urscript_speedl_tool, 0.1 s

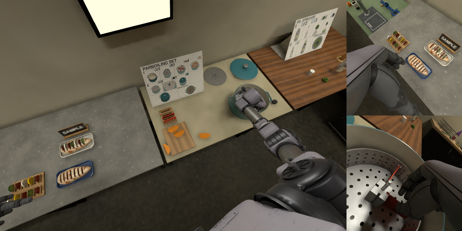R 534 849 449, 3 100 0, 97 -3 24, 14, tips 14 32 124, 22 61 125, 5 61 125, -11 40 66, -27 38 59. L -468 487 -63, 40 86 32, 90 -44 6, 96, tips 15 12 123, 26 -105 124, 5 -106 125, -16 -106 122, -40 -102 103. Base. Head -35 66. Camera 933, 0 91 41, 100 0 0

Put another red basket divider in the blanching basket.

speedl(in_tool([0.003, -0.015, -0.181, -0.03, 0.06, -0.08]), a=5) # right
rq_move(219) # right
set_thumb([0.000, 0.000, 0.000]) # right
set_index([0.000, 0.000, 0.000]) # right
set_middle([0.000, 0.000, 0.000]) # right
set_ring([0.000, 0.000, 0.000]) # right
set_little([0.000, 0.000, 0.000]) # right
speedl(in_tool([0.000, 0.000, 0.000, 0.00, 0.00, 0.00]), a=5) # left
rq_move(0) # left
set_thumb([0.000, 0.000, 0.000]) # left
set_index([0.000, 0.000, 0.000]) # left
set_middle([0.000, 0.000, 0.000]) # left
set_ring([0.000, 0.000, 0.000]) # left
set_little([0.000, 0.000, 0.000]) # left
set_base([0.000, 0.000, 0.00])
set_head([0.00, 0.00])
